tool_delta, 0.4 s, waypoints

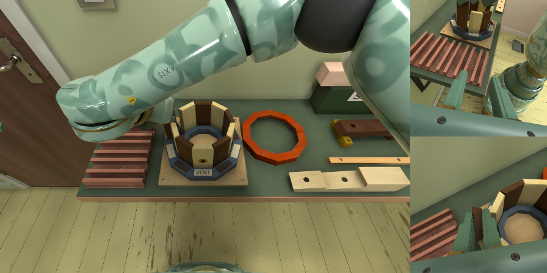R -91 316 327, 23 66 72, 95 -1 -30, 12. L -391 275 201, 83 54 11, 13 0 -99, 34. Base. Head 0 54. Camera 473, 0 81 59, 100 0 0

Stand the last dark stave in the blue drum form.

R497506503500500500488 L500500500 B500500500 E500500
